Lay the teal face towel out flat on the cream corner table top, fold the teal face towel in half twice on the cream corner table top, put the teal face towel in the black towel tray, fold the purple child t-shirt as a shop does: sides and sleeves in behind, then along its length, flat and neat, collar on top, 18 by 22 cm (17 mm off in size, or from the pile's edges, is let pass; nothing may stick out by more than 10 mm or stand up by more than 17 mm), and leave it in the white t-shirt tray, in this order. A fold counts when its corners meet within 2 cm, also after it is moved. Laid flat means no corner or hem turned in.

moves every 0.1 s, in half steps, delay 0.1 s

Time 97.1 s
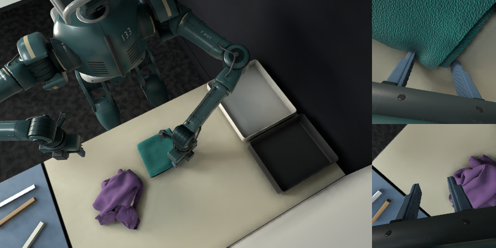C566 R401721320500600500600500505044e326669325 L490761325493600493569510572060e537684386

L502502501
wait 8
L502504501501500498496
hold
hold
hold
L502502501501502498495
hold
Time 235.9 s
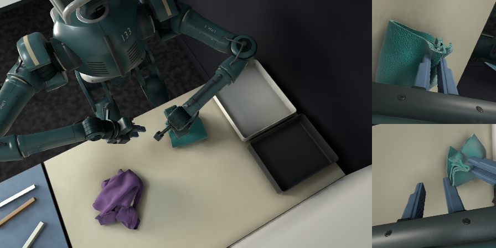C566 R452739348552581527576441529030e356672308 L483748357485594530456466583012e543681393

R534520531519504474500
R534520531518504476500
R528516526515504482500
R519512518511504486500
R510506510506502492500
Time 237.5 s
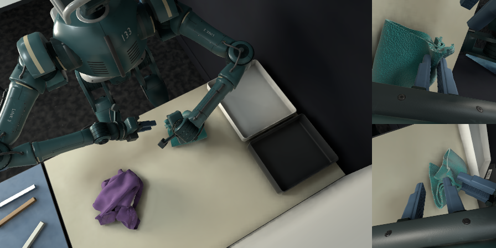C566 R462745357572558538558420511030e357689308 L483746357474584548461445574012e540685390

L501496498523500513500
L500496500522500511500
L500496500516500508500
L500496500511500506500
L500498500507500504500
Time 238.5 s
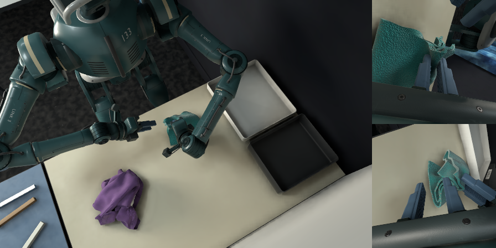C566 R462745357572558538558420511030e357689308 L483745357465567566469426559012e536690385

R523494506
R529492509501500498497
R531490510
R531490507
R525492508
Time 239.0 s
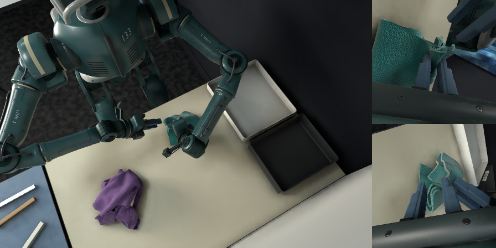C566 R469743359572557539558419511025e363691307 L483745357465567566469426559012e536690385

R519496505e521498497
R509498502
hold
hold
hold
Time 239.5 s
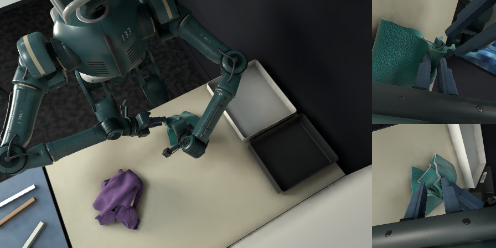C566 R473742360573557539558419511025e368691307 L483745357465567566469426559012e536689385

R504500501
R510500503
R518502507
R519502508
R516500508
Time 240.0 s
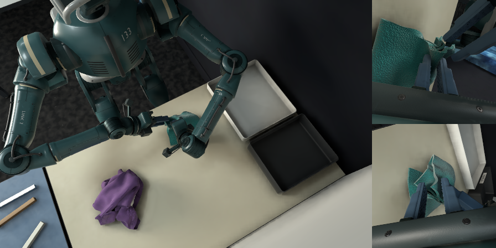C566 R475742361572557539558419511025e370693307 L483745357465567566469426559012e536689385

R512500505500500500475
R504502501
R500504500
hold
hold
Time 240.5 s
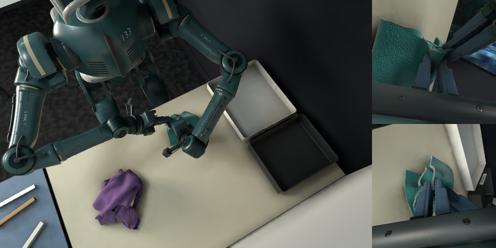C566 R477743362572557539558419511006e373694307 L483745357465567566469426559012e536689385

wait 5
R508500496 L508500496
R518498491 L518500491
R529498487 L529498487
R536498485 L534498484
R538498482 L537498484
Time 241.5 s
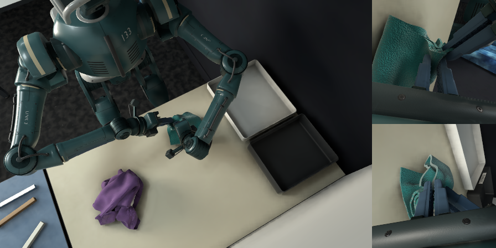C566 R481743360572557539558419511004e376693306 L487745355465567566469425559012e536689386

R537498481499500502500 L537498484
R530498486 L530498486
R522500489 L522500489498500499518
R511500493 L514504486
L511506483
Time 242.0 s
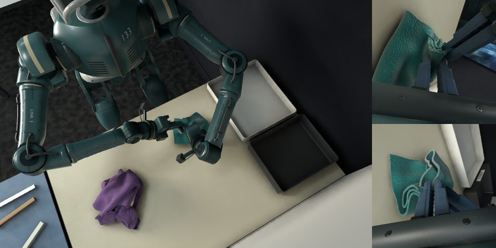C566 R490742356572558539558420512004e384689306 L495745351465567565469426559018e536689385

L508498484
R500500500 L508488484
L505490488
hold
hold
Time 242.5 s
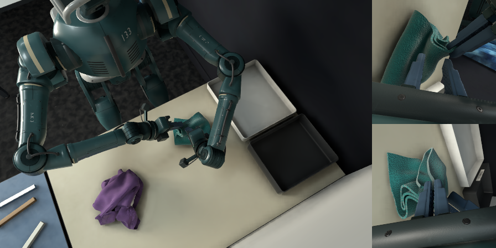C566 R490742356572558538558420512004e384689306 L498744347465567565468426559030e533689382

L512488492501498498500e497478495
R498498499500502503500 L524474481500494497503e495460491
R497494497502504507500 L536460472494490495500
R495492496501504511500 L547452474492486491500
R497488495503508518500e510472498 L552454496490478487500
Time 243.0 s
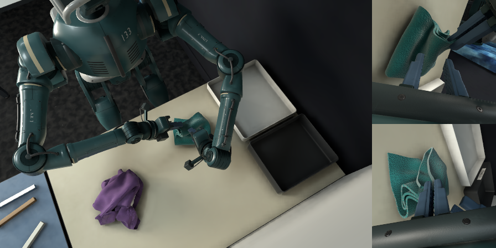C566 R490742356571559538560421510004e384688306 L502738343464569563465428559033e533683381

R499484492505514522500e518466500 L552462519489474485500
R499486492508520525500e516472500 L550472531491472485500
R498486493511522525500e513474500 L545478530494472485500
R496486492511524522500e514474501 L540482528495474488500
R498488490509524523500 L535486526495476488500
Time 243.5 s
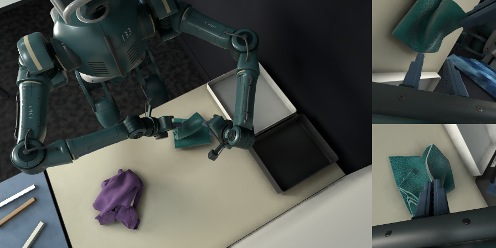C566 R489738354562571533576435496003e388681306 L516729347461579547441439553033e544674395

R499488492509524523500 L531490525496476489500
R500488490509526520500 L526490522496476489500
R498490490510528519500 L519492518498476490500
R498490490510528519500 L509496515498476490500
R500492487510528519500 L500500510498478490500e509488530
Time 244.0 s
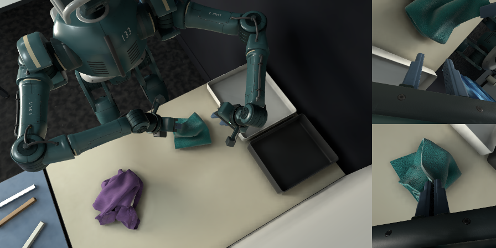C566 R488735351554580525583453471003e392675306 L524726354460585534424448540033e551671409

R500492484512528517500 L494500511498478490500
R500492484510528516500 L490500512499480492500
R501492483509530515500 L489502514499480492500
R501492480509532515500e509478505 L486502514499480492500
R499492479509530515500e509480505 L484502516498480493500
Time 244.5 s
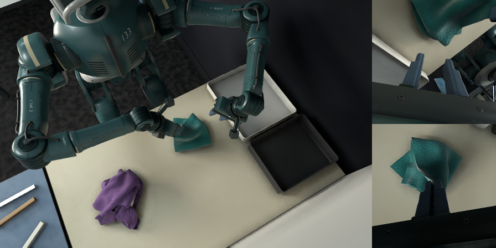C566 R488733347547586520578471445003e395671307 L523726357462589525413457524033e553669418

R501494480508530512500e509484505 L483502517498482493500
R501494480508532512500 L482502519498482493500
R501494477508532512500 L480502517498482496500
R502494476508532512500 L480502517498482496500
R502496478507532511500 L480504517499482494500
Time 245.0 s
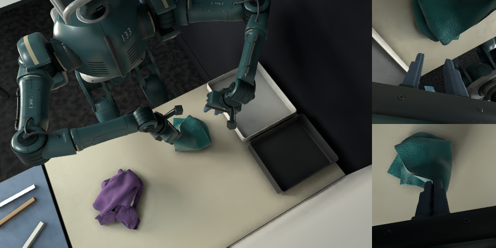C566 R488731341540590514560485422003e397666309 L518726362464592516408463508033e554669426

R501496477507532511500 L478504518499484494500
R502496476508532509500 L479504516500484497500
R501496477506534508500 L480504515500484497500
R501496477506534508500 L480504515500484497500
R499498479506532508500 L480502515500486497500
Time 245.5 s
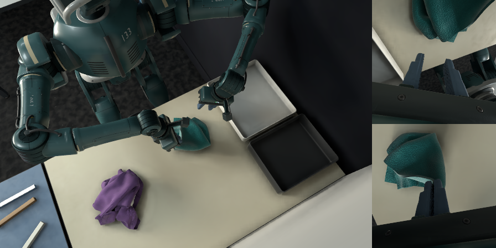C566 R489730335535593509534496406003e399664310 L512727366466594510406467493033e555669432

R499500479506534508500 L481504510500486497500
R499500479506534505500 L482504509500486497500e500492510
R498500480506534505500 L482504509500486497500
R498502480506534505500 L481504507501486496500
R500504482506534505500 L482506506501488496500
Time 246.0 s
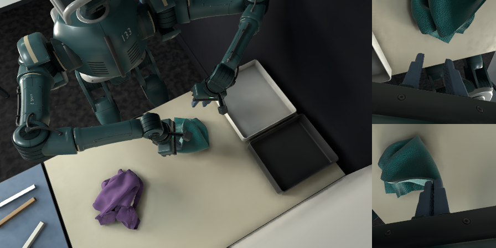C566 R489729329531595504502504400003e400662310 L507728369468595505407470480033e555668435

R498504480506534505500e506488505 L482508506500488497500
R498504480505534504500 L479508506501488498500
R497504482505534504500 L479508506501488498500
R498506480505534504500 L479508503501488496500
R498508480505534504500 L479508503501490496500
